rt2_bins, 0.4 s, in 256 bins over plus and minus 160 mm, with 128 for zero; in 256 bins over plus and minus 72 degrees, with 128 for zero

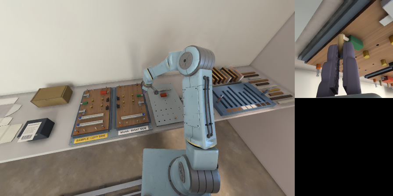R 579 224 71, 9 21 -97, -91 42 0, 6. Base. Head 2 49. Camera 18 187 655, 65 2 -76, 3 -100 0

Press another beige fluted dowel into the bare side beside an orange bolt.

0 191 187 125 130 128 104 255 128 128 128 128 128
